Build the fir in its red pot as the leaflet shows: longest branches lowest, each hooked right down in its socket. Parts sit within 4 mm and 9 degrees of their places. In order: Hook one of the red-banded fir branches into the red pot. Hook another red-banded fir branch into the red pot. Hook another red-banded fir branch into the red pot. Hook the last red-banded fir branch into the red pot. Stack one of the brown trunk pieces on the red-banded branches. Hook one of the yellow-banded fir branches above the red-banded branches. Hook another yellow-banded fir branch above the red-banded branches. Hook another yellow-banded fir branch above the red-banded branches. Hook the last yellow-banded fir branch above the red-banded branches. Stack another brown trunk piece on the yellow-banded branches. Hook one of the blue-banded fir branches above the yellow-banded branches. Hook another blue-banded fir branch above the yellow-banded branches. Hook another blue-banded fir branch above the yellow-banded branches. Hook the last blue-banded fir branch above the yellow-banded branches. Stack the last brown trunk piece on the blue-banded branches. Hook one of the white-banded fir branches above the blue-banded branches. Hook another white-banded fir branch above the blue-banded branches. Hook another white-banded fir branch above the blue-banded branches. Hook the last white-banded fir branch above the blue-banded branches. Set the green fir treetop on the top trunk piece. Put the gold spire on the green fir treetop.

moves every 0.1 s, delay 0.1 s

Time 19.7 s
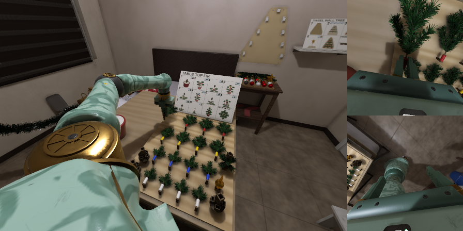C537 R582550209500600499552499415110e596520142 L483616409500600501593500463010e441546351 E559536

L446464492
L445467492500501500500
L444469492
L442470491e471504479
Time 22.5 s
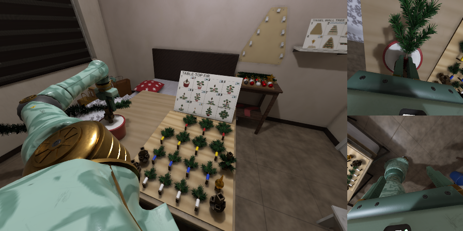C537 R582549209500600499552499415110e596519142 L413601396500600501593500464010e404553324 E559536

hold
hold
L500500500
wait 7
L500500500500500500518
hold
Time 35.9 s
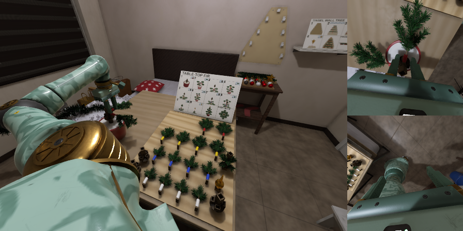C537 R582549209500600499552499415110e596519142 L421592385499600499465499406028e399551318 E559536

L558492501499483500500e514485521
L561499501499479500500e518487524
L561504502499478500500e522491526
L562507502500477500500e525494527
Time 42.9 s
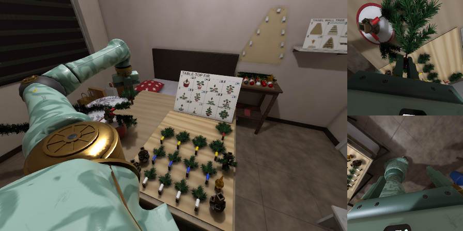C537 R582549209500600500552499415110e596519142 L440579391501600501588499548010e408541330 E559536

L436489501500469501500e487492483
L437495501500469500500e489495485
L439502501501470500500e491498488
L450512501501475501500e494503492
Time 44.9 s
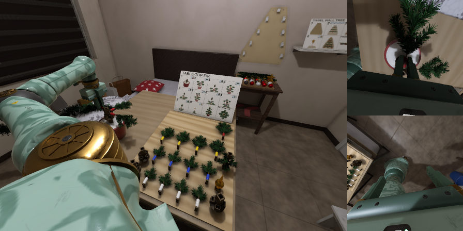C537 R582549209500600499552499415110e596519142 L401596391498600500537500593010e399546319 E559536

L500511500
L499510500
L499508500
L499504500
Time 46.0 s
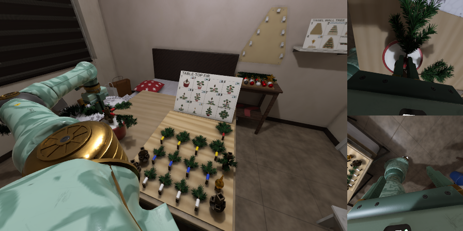C537 R582549209500600499552499415110e596519142 L401601391499600501536500593010e399548319 E559536

L499501500
hold
hold
L500499499
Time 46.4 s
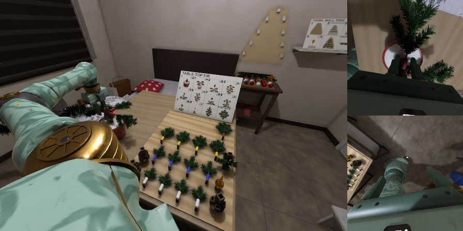C537 R582549209500600499552499415110e596519142 L401601391499600500536500593028e399548319 E559536

L500494499
L500487499
L504478499
L509471499
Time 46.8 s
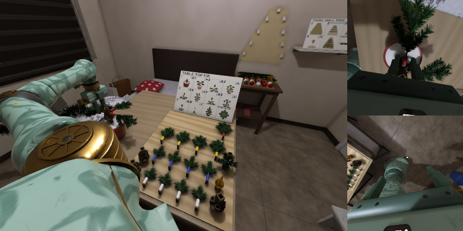C537 R582549209500600499552499415110e596519142 L401597391499600501536500593028e399546318 E559536

L525470498500503500500e502488504
L542475497500507500500e503490504
L555484496500511500500e505492508
L561492495500514500500e507495510
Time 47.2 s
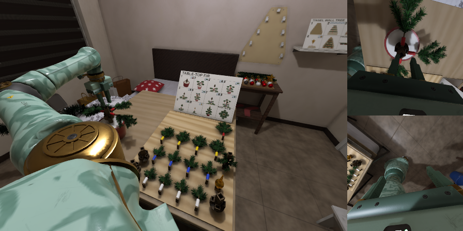C537 R582549209500600499552499415110e596519142 L414586390499600501543499590028e400541319 E559536

L562499494500517500500e509498513
L563503494500518499500e513501518
L563506495500518499500e516503521
L563508495500518499500e519504523
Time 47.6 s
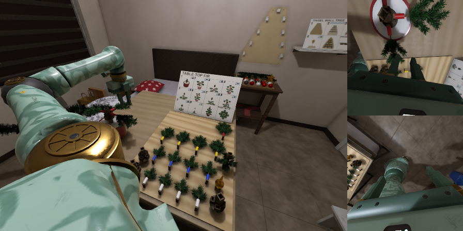C537 R582549209500600499552499415110e596519142 L440586388499600502563499577028e404540325 E559536

L563509495500519499500e522502524
L562510494501519500500e526504526
L561511495501518500500
L561512495501518499500
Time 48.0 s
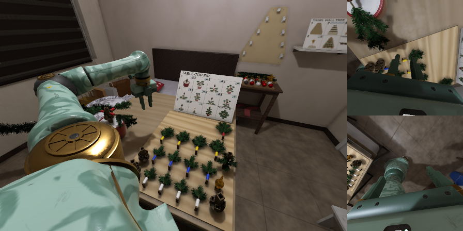C537 R582549209500600499552499415110e596519142 L467590386499600503582499557028e413541335 E559536

L560514495501518499500
L561514495501518499500
L560515495501518500500
L560515496501518500500
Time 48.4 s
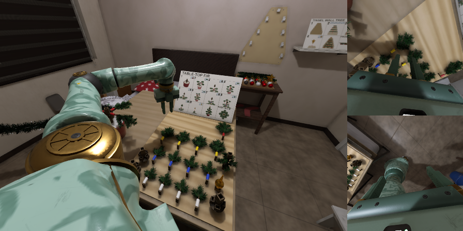C537 R582549209500600499552499415110e596519142 L493596385500600504594498533028e428543346 E559536

L560516496501518500500
L560517496501518499500e549506514
L560517496501518499500
L560517496502518500500
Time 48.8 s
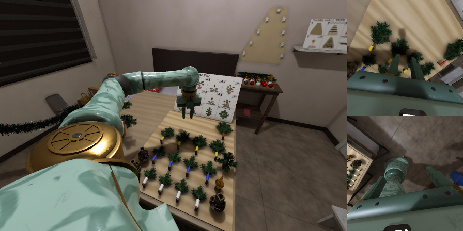C537 R582549209500600499552499415110e596520142 L519603383501600504600499507028e449547354 E559536

L559519495502518500500
L559519496502518499500
L559520496502518499500
L558521497502517500500
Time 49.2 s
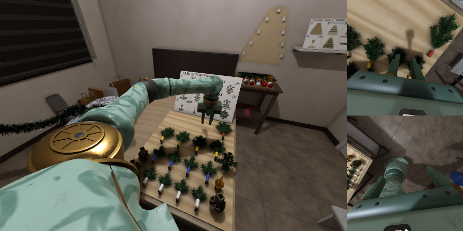C537 R582549209500600499552499415110e596519142 L545612381502600505598499480028e473551355 E559536

L551520497502514500500
L543518498501509499500
L530515499501505499500
L517512500
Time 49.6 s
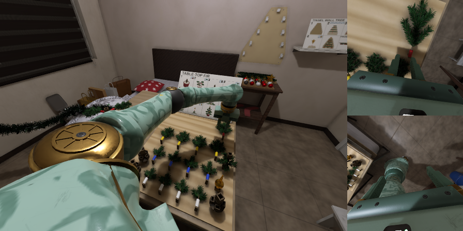C537 R582549209500600499552499415110e596519142 L566620380502600505593500463028e497557348 E559536

L507507501
hold
hold
L500505501
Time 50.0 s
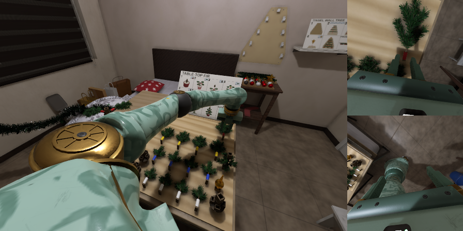C537 R582549209500600499552499415110e596519142 L569623380502600506593500462028e503558344 E559536

L500512501501499500500
L500517501
L500518501500499499500
L500515501
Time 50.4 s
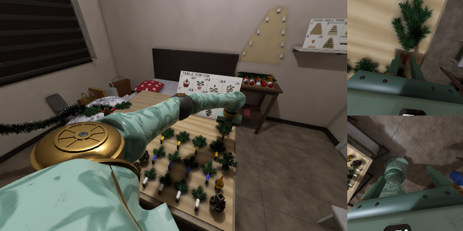C537 R582549209500600499552499415110e596520142 L569628380502600507593500463028e504561343 E559536

L500511501
L499506500
L499502500
hold
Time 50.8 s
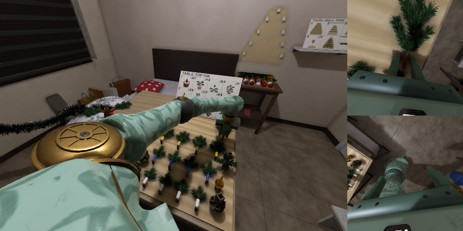C537 R582549209500600499552499415110e596520142 L569632380503600506593500463028e505563342 E559536

L500499500500500500472
hold
hold
hold
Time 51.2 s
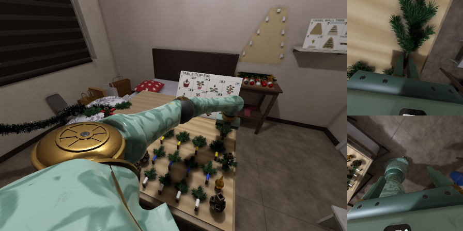C537 R582549209500600499552499415110e596520142 L569632380503600506593500463011e506563342 E559536

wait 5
L500500499
hold
hold
L499491500
L498481502
L490469508500503500500
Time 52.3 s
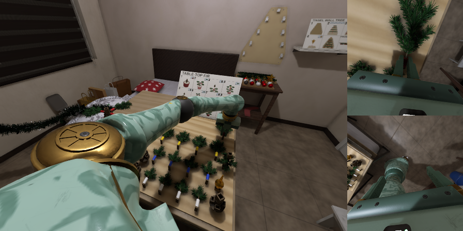C537 R582549209500600499552499415110e596520142 L569630380503600507593500463010e505563342 E559536

L479461515500507500500e477480518
L467459523500514500500
L458463528500521501500
L453467530500527501500
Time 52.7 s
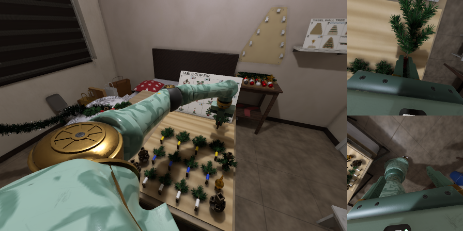C537 R582549209500600500552500415110e596519142 L559614388504600506586500450010e495555349 E559536

L450471530500531500500
L447473529500533500500
L444475527500534500500
L443477524500535500500
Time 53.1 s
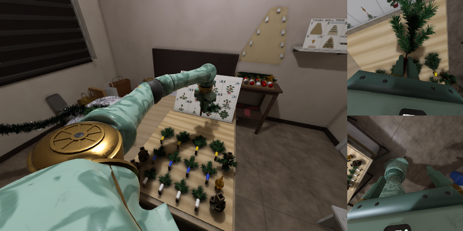C537 R582549209500600500552500415110e596519142 L537602400506600504555500416010e478551354 E559536

L442478521500535501500
L441479518500534501500
L439480515500534500500
L438482511500534500500
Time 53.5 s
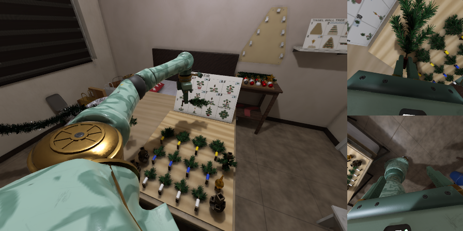C537 R582549209500600500552500415110e596519142 L512593409507600499506499400010e463548355 E559536

L437483507500534500500
L436484502500534500500
L435485499500534500500
L435487494500534500500
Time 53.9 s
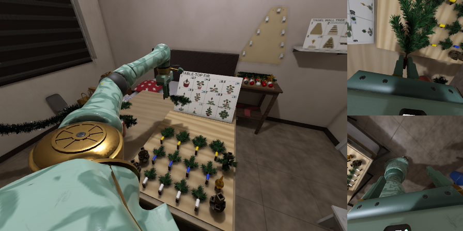C537 R582549209500600499552499415110e596519142 L485586411506600496456499410010e447545353 E559536

L436488490500534500500
L437489486499534500500
L437490483499534500500
L438492478499535500500e461493476
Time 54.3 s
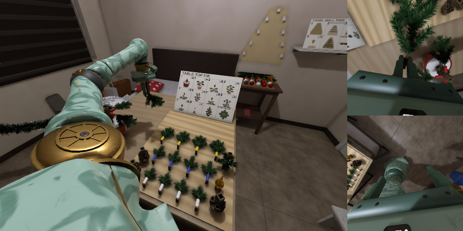C537 R582549209500600499552499415110e596519142 L458581406503600492418498443010e430541347 E559536

L439493475499535500500e462496472
L440496472499534500500e463499469
L441497469499534500500e465501468
L444500466499533500500e466504464
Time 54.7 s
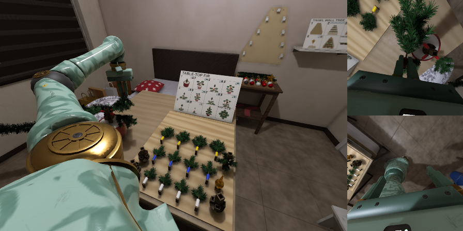C537 R582549209500600499552499415110e596519142 L431578395499600491400498491010e413539335 E559536

L447503466499531500500e470503464
L454508468499525500500e474501463
L464512473499517500500
L477513483499509500500
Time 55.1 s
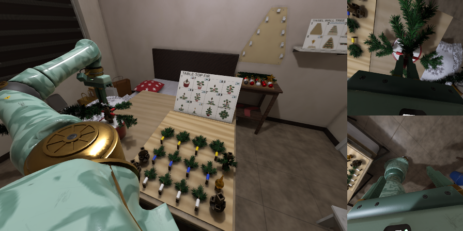C537 R582549209500600499552499415110e596520142 L410580381496600491405499532010e400541319 E559536

L488512491
L496507497
L499502499
hold
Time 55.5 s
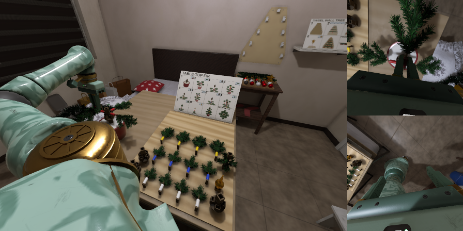C537 R582549209500600499552499415110e596520142 L406585378495599490407499536010e396544313 E559536

hold
L501507502
L501515503
L501521503
L501523503500500501500
